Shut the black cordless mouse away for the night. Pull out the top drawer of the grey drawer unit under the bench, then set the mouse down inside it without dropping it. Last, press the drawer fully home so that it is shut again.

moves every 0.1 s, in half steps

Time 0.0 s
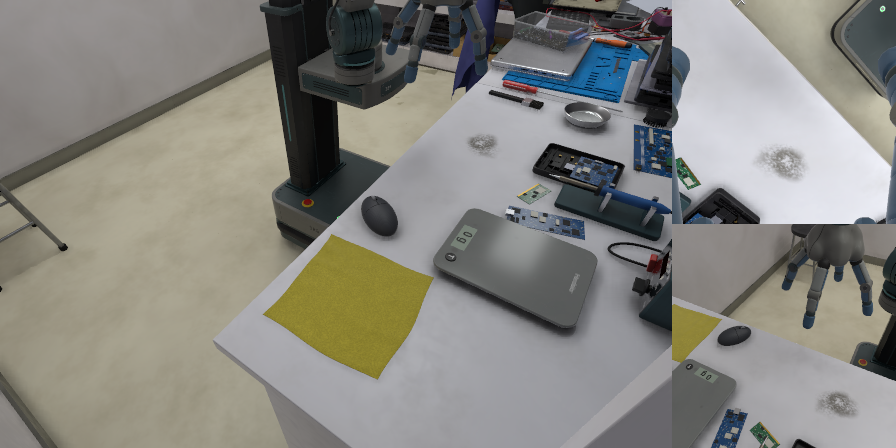C545 R546577436500600500558500581160t500407658i593500658m500593658r407500658e514521500

Rt500501500i499500500m500499500r501500500
R489510498t500512500i488500500m500488500r512500500
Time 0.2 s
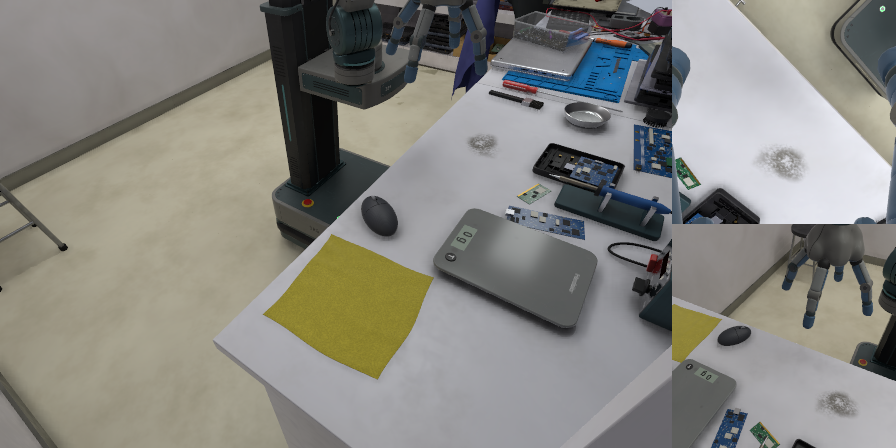C545 R545577436500600500558500581160t500408658i592500658m500592658r408500658e514521500

R470528492
R449544486t500511499i489500499m500489499r511500499
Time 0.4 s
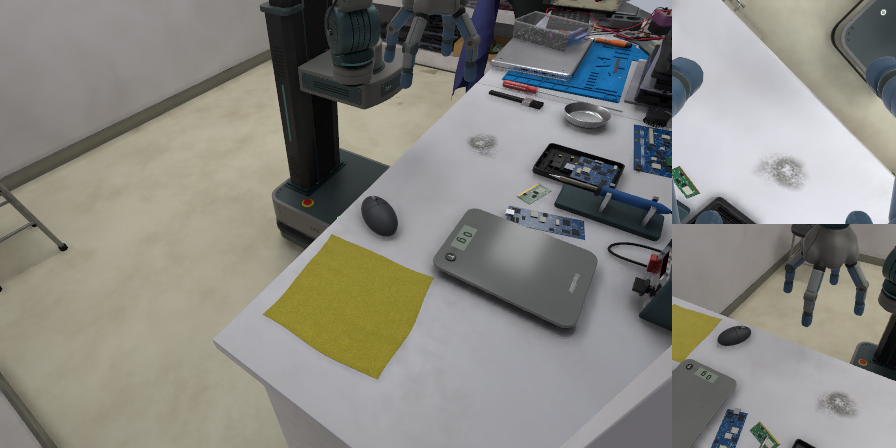C545 R541581434500600500558500581145t500418658i583500658m500583658r417500658e512521500

R435556482t500511499i490500499m500490499r510500499
R426564481499502498500t500512500i489500500m500489500r511500500
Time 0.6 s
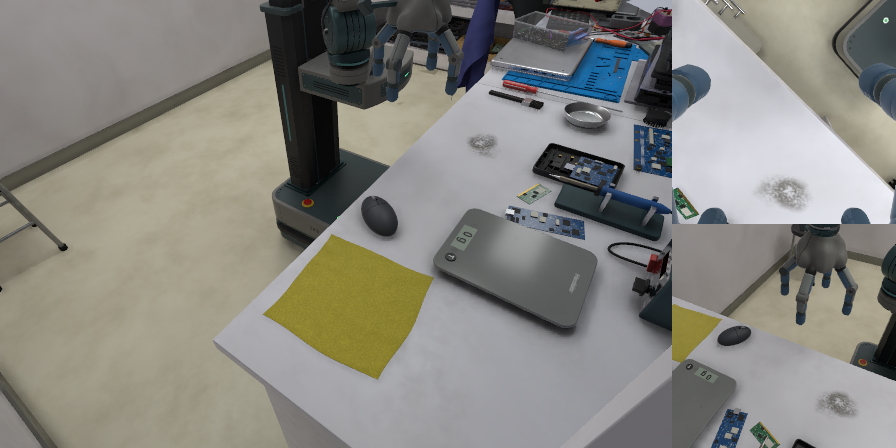C545 R534587433500600500558500581133t500425657i577500657m500577657r423500657e510521500

R419568481499504496500t500512500i488500500m500488500r512500500
R419570479495510493500t500513500i488500500m500488500r512500500
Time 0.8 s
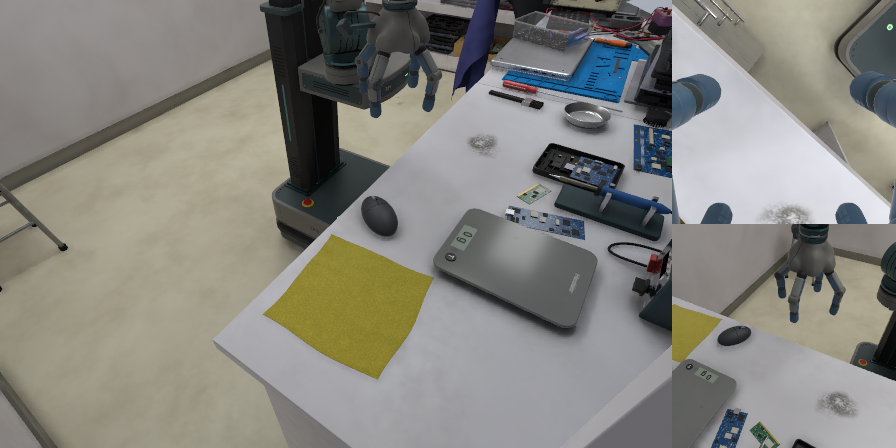C545 R525595430502600500560499580118t500433657i570500658m500570658r430500658e506521500

R419570479492516490500t500512500i488500500m500488500r512500500
R417568480490520484500t500512500i488500500m500488500r512500500
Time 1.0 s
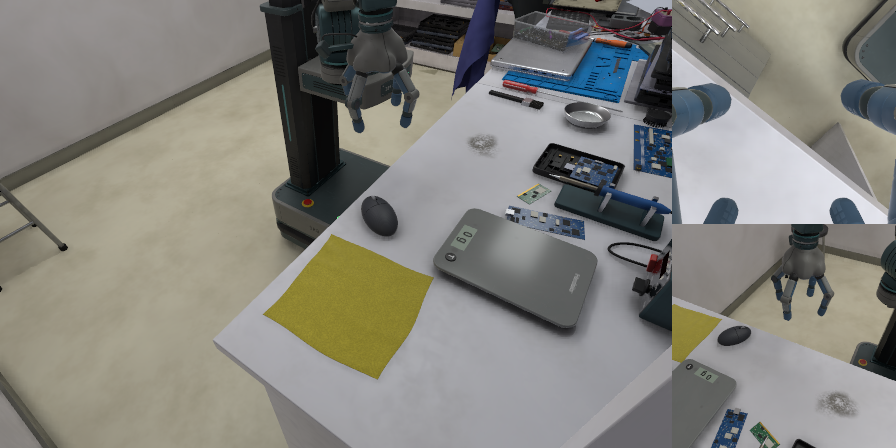C545 R517603428506600497565498576103t500441657i563500658m500563658r437500658e502522499

R418568482491524480500t500512500i488500500m500488500r512500500
R418570482490526478500t500512500i488500500m500488500r512500500
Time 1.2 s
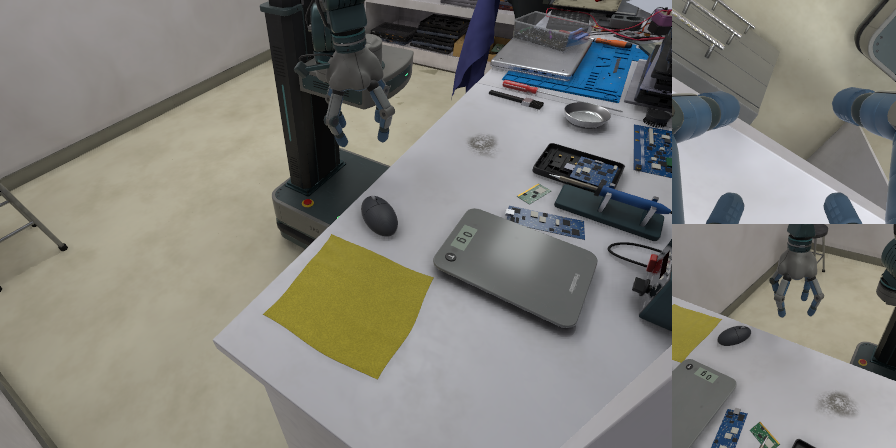C545 R508610426513599493571495570088t500449657i555500658m500555658r445500658e497522498

R417570480488528479500t500512500i488500500m500488500r512500500
R421570479488528479500t500512500i488500500m500488500r512500500
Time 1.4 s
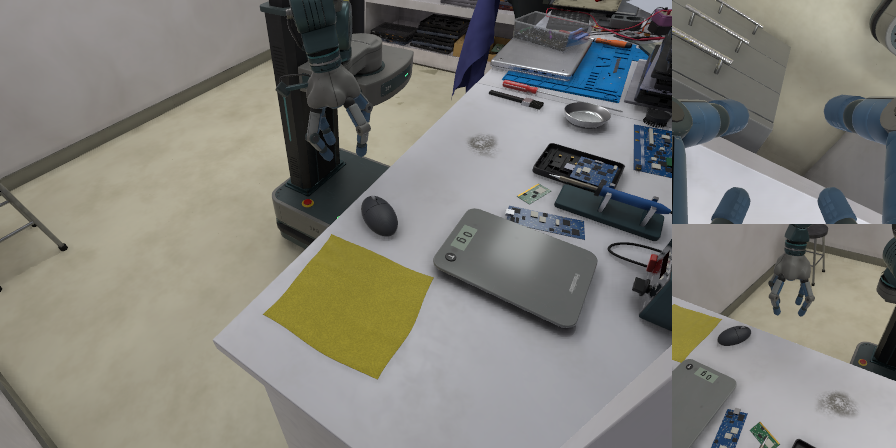C545 R500618424520597488578492563073t500456657i548500658m500548658r452500658e491523496

R424570476488530479500t500512500i488500500m500488500r512500500
R430574469488530477500t500512500i487500500m500488500r512500500
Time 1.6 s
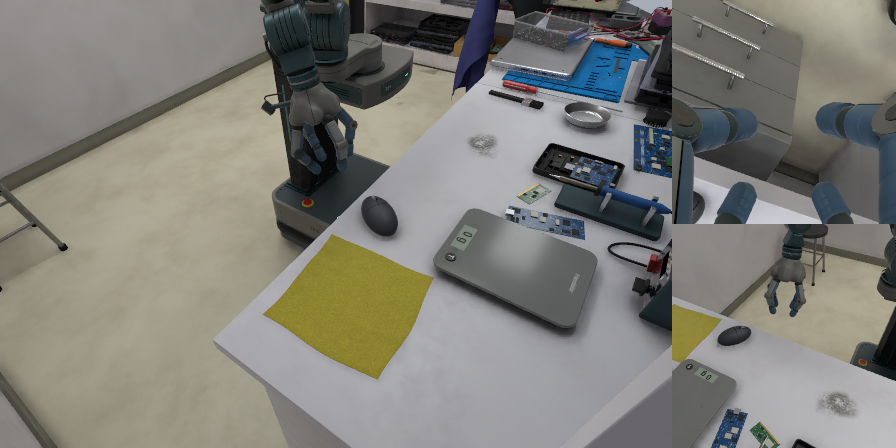C545 R492625421526595482583488554058t500464658i541500658m500541658r459500658e485525493

R439576464488530477500t500505500i487500500m500487500r513500500
R450578454488528477500t500504500i494500500m500494500r506500500
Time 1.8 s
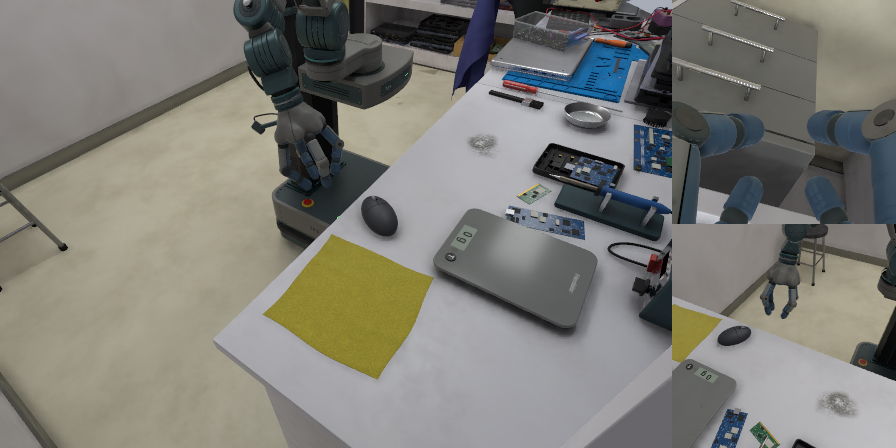C545 R486634416532591475587482546047t500468658i534500658m500534658r466500658e478529488

R462582445488528479500i495500500m500495500r505500500
R472584438488528479500t500506498i493500497m500493497r507500497
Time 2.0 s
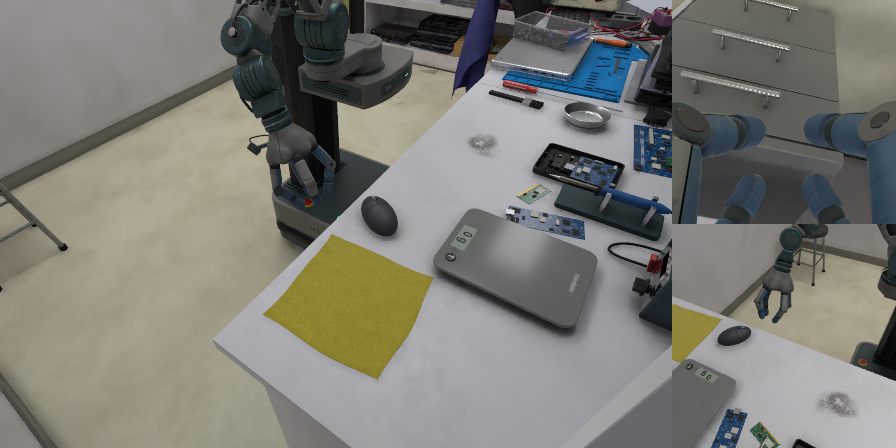C545 R482643410536588469589476538043t500470657i532500658m500532658r468500658e472534481

R485582431489528481500t500501499i498500499m500498499r502500499
R498576429490526482500t500499500m500499500r501500500
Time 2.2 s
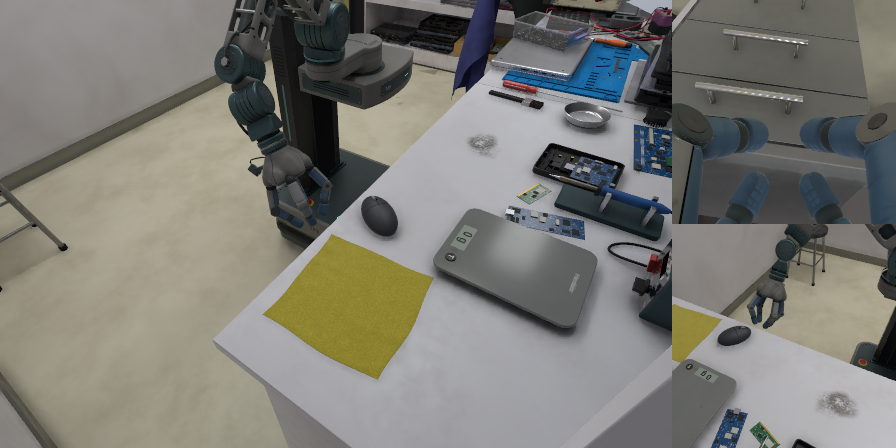C545 R481651402539584462591471530039t500471656i529500656m500529656r471500656e467542474

R507570430490522484500i502500501
R511558439492516488500t500499501m500501501r499500501
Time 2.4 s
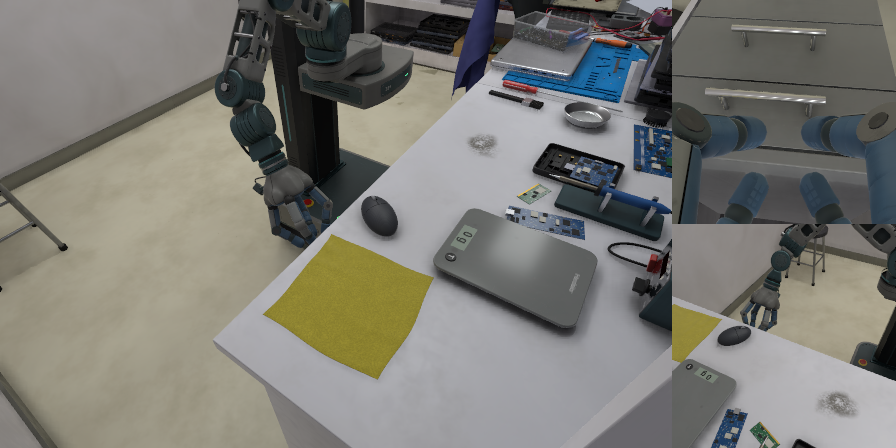C545 R482658395541580457591466524041t500470657i530500657m500530657r470500657e465550468

R512544449493512492500
R510528467496508495500
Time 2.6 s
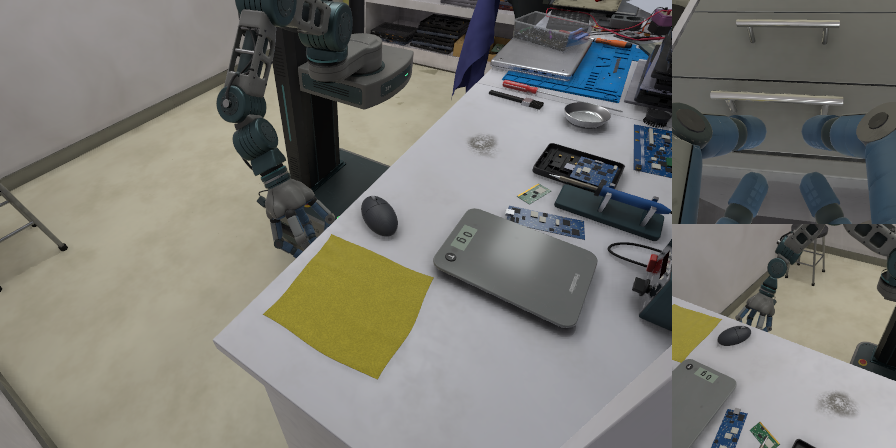C545 R483662391542578454591464522042t500470657i530500657m500530657r470500657e465556464

hold
R502502495
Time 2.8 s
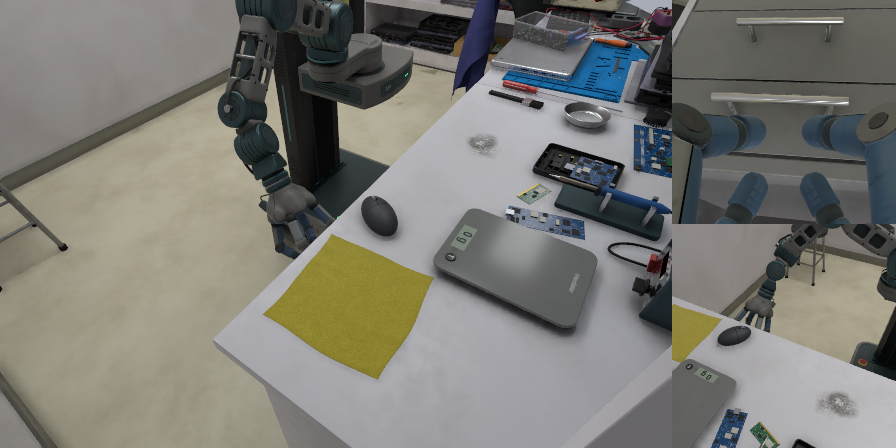C545 R483663390542578454591464521042t500470658i531500657m500530657r470500657e465558463

hold
hold
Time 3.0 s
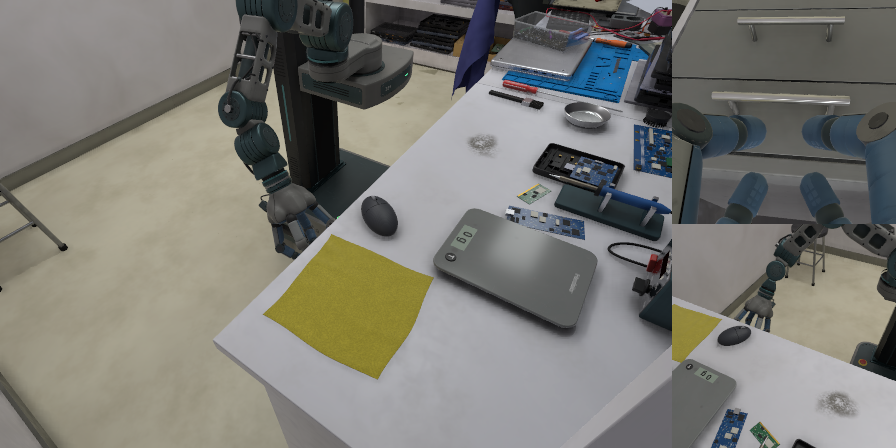C545 R484663389542578453591464521042t500470657i531500657m500530657r470500657e465558463

R506510494
R513528483
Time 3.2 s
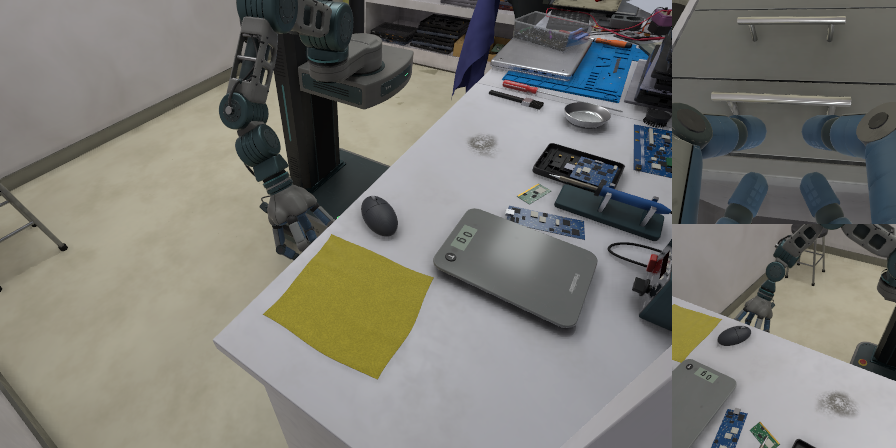C545 R484665388542578453591464521042t500470657i531500657m500530657r470500657e465559462

R519550470
R523562462
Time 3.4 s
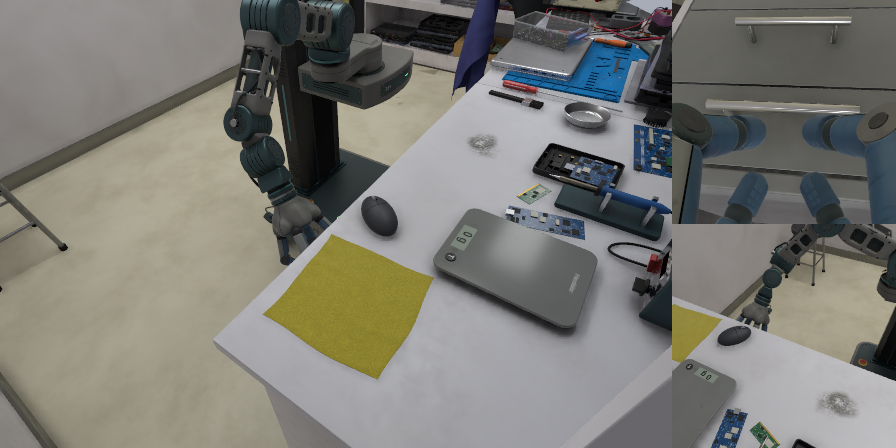C545 R487671385542578454591464521042t500470658i531500657m500530657r470500657e466564459

R527568461
R531568460498500501500
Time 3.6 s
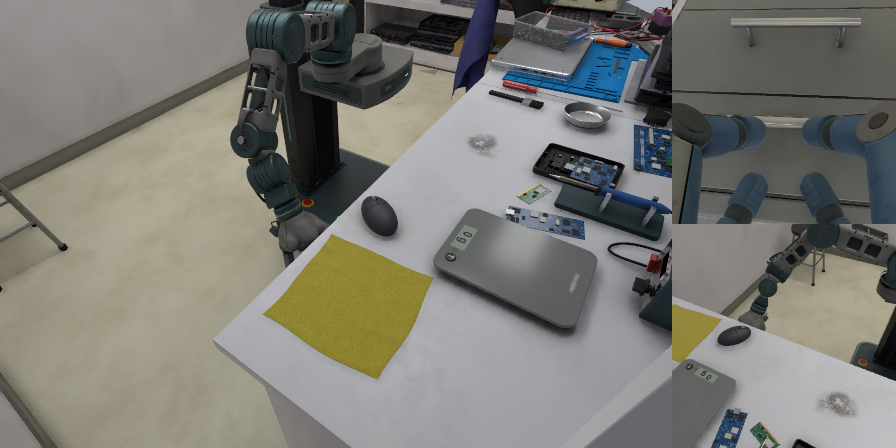C545 R490678381542578454591464521042t500470658i531500657m500530657r470500657e468572456

R530562464
R526552470t500501500m500499500r501500500
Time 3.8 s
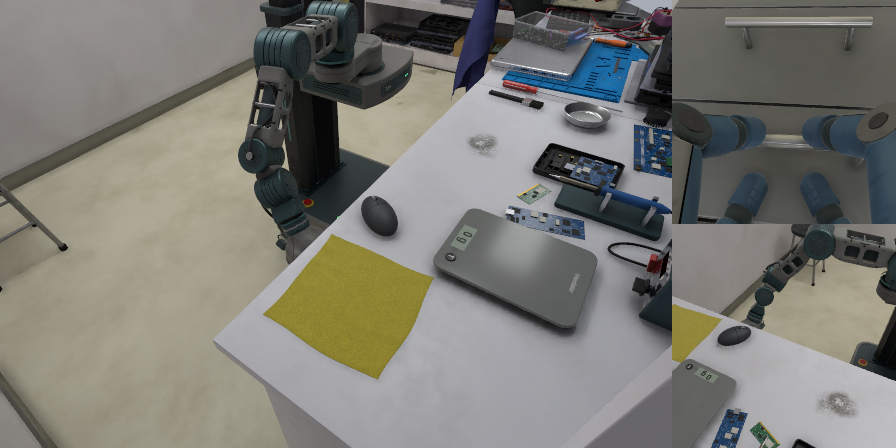C545 R493685377542578454591464522042t500470658i531500657m500530657r470500657e471580453

R519538476t500512500i489500500m500488500r512500500
R514526485
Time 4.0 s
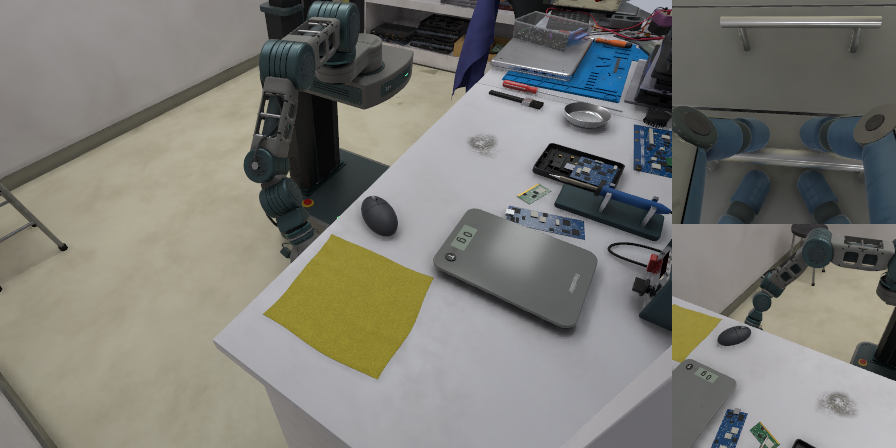C545 R495688375542578454591464522030t500476658i526500657m500525658r475500658e473585452

R507514491t500505500i492500500m500492500r508500500
Rt500503497i494500497m500494496r506500496
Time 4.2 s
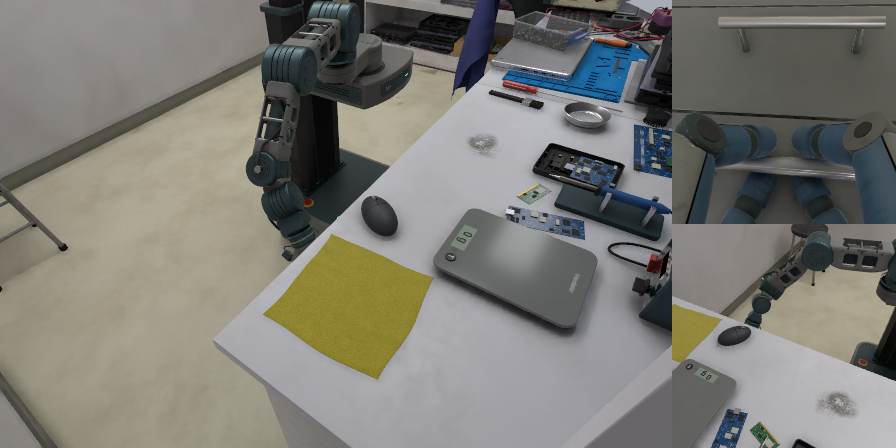C545 R495690374542578453591464521022t500479658i521500657m500520657r480500657e474587451

Rt500509494i487500492m500486491r514500491
Rt500515491i478500486m500478486r522500486
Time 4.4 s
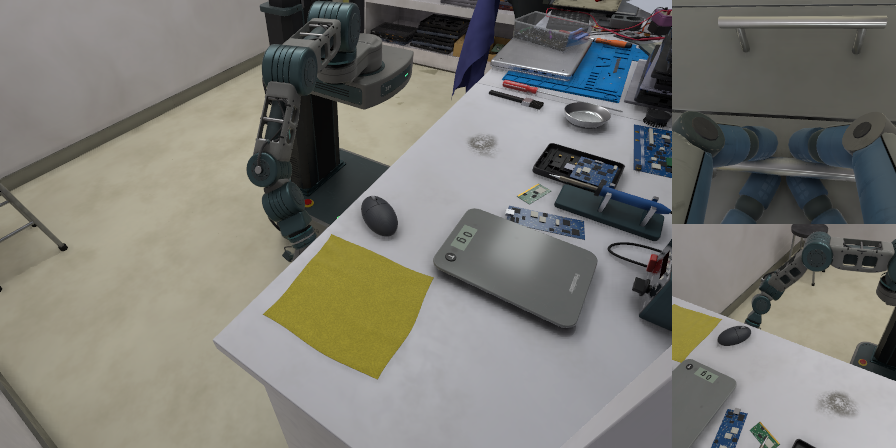C545 R495690374542578453591464521015t500481655i517500654m500515654r484500654e474587451

Rt500510495i487500492m500488493r513500492
Rt500510495i487500492m500488493r514500492
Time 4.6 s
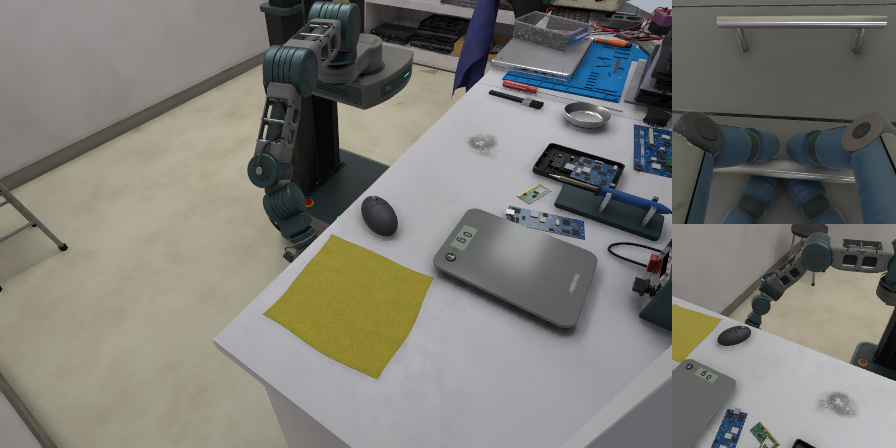C545 R496690374542578453591464521012t500482655i516500653m500513653r485500653e474588451

Rt500512493i484500490m500485491r516500490
R491494505t500514493i482500489m500484490r518500489
R482494510
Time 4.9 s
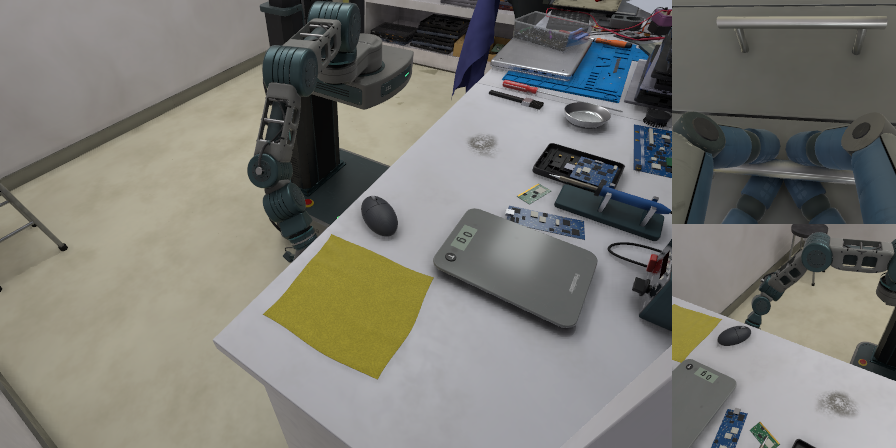C545 R495690374542578453591464522011t500483654i515500653m500513653r486500653e474588451

R469494521t500513493i483500490
R455494530m500484490
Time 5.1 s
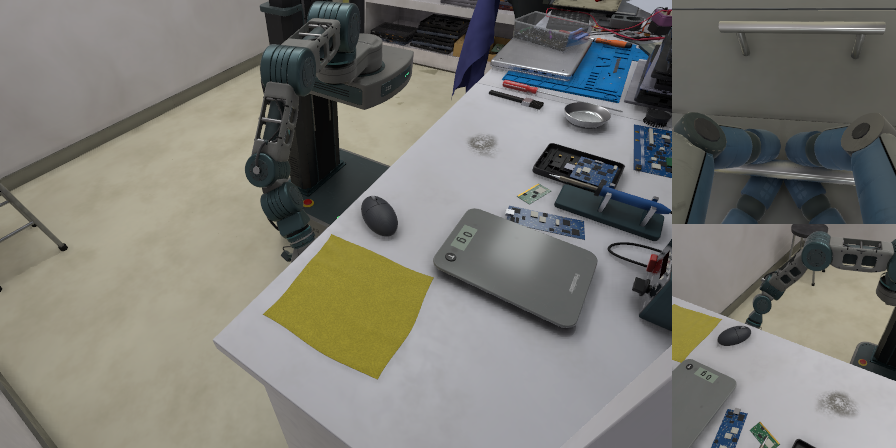C545 R493690375542578453591464522011t500483654i515500653m500513653r485500653e473587452

R439494542
R426492549
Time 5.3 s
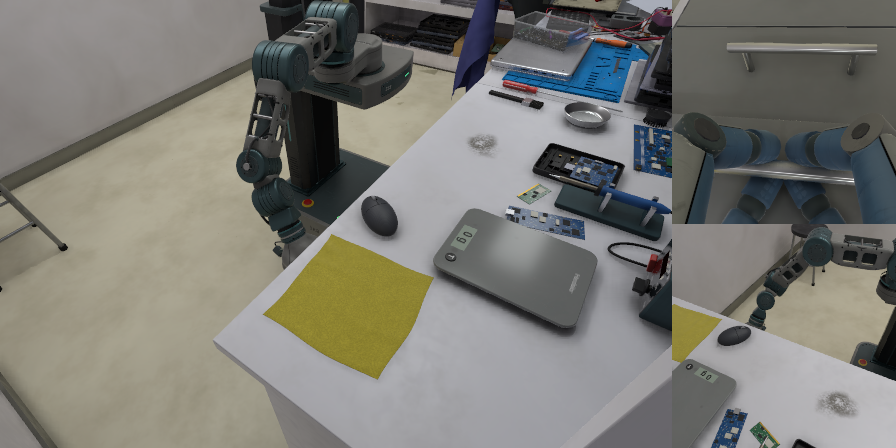C545 R487690380541578453591464521010t500483654i515500653m500513653r486500653e469586454

R423492552
R421492553
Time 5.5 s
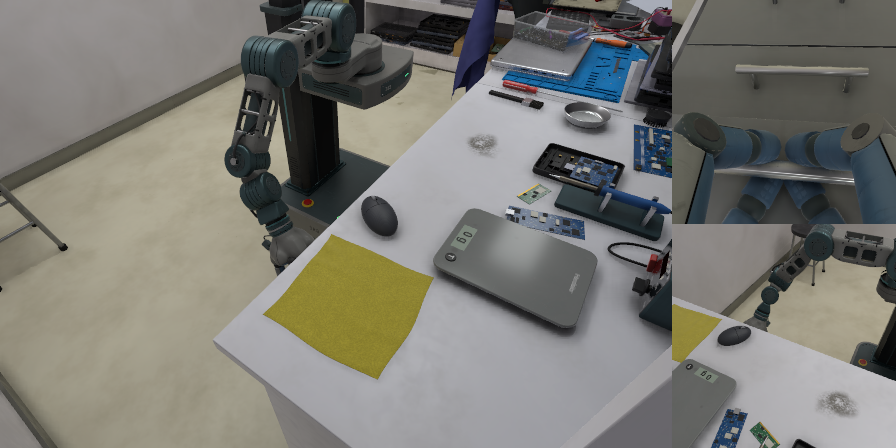C545 R479690385542578453591464521010t500483654i515500653m500513653r486500653e463585456

R418492556
R416492557
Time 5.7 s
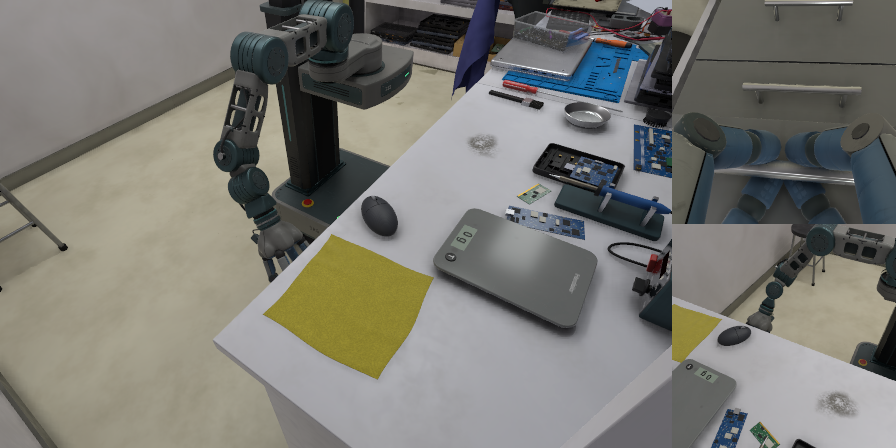C545 R472690391542578453591464521010t500484654i515500653m500513653r486500653e457584460

R418492556
R423492552
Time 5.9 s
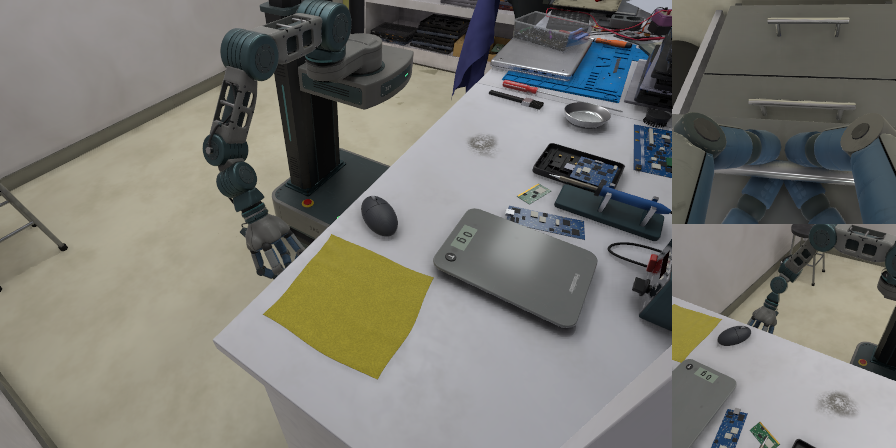C545 R464690397542578453591464521010t500484654i515500653m500513653r486500653e451583464

R431492545
R441492537
